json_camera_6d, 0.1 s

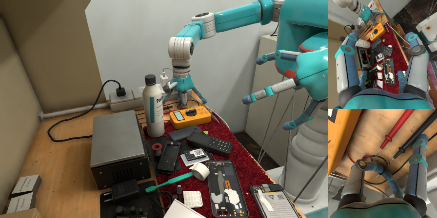R 68 -14 792, 7 84 54, -13 -53 84, 2, tips 0 -8 111, 86 0 117, 0 8 111, -86 0 117. L 217 -33 416, -32 26 91, 90 -23 38, 124, tips 0 69 123, 69 0 123, 0 -69 123, -69 0 123. Camera 411, -7 -85 -52
{"right": {"position": [0.068, -0.014, 0.792], "rotation": [-0.989, 0.128, -0.077, -0.134, -0.530, 0.837], "gripper": 0.002, "thumb": [0.000, -0.008, 0.111], "index": [0.086, 0.000, 0.117], "middle": [0.000, 0.008, 0.111], "ring": [-0.086, 0.000, 0.117]}, "left": {"position": [0.217, -0.033, 0.416], "rotation": [-0.305, -0.940, 0.155, 0.896, -0.228, 0.381], "gripper": 0.124, "thumb": [0.000, 0.069, 0.123], "index": [0.069, 0.000, 0.123], "middle": [0.000, -0.069, 0.123], "ring": [-0.069, 0.000, 0.123]}}

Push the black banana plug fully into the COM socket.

{"right": {"position": [0.067, -0.023, 0.786], "rotation": [-0.989, 0.129, -0.076, -0.134, -0.530, 0.838], "gripper": 0.000, "thumb": [0.000, 0.005, 0.100], "index": [0.085, 0.000, 0.118], "middle": [0.000, -0.012, 0.094], "ring": [-0.083, 0.000, 0.119]}, "left": {"position": [0.212, -0.035, 0.422], "rotation": [-0.328, -0.929, 0.173, 0.889, -0.241, 0.390], "gripper": 0.117, "thumb": [0.000, 0.065, 0.123], "index": [0.065, 0.000, 0.123], "middle": [0.000, -0.065, 0.123], "ring": [-0.065, 0.000, 0.123]}}
